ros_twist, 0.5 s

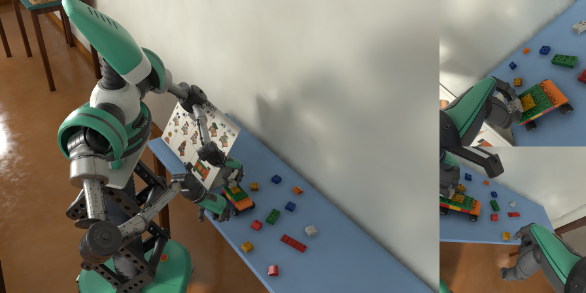R 381 -125 150, 0 -1 -100, 96 27 0, 48, tips 15 4 124, 15 90 125, 6 44 74, -10 40 66, -21 39 60. L 400 137 84, 1 0 -100, -71 -70 -1, 26, tips 15 -25 124, 24 -65 125, 6 -66 125, -10 -42 56, -22 -41 51. Base. Camera 566 -1121 1285, -13 77 -63, 98 19 3

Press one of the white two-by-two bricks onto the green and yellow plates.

right_twist: {linear: {x: 0.000, y: 0.000, z: 0.000}, angular: {x: 0.00, y: 0.00, z: 0.00}}
right_gripper: {position: 0.048}
right_thumb: {thumb_x: 0.000, thumb_y: 0.000, thumb_z: 0.000}
right_index: {index_x: 0.000, index_y: 0.000, index_z: 0.000}
right_middle: {middle_x: 0.000, middle_y: 0.000, middle_z: 0.000}
right_ring: {ring_x: 0.000, ring_y: 0.000, ring_z: 0.000}
right_little: {little_x: 0.000, little_y: 0.000, little_z: 0.000}
left_twist: {linear: {x: -0.002, y: -0.003, z: -0.008}, angular: {x: 0.00, y: 0.00, z: 0.00}}
left_gripper: {position: 0.011}
left_thumb: {thumb_x: 0.000, thumb_y: 0.000, thumb_z: 0.000}
left_index: {index_x: 0.000, index_y: 0.000, index_z: 0.000}
left_middle: {middle_x: 0.000, middle_y: 0.000, middle_z: 0.000}
left_ring: {ring_x: 0.000, ring_y: 0.000, ring_z: 0.000}
left_little: {little_x: 0.000, little_y: 0.000, little_z: 0.000}
cmd_vel: {linear: {x: 0.000, y: 0.000}, angular: {z: 0.000}}
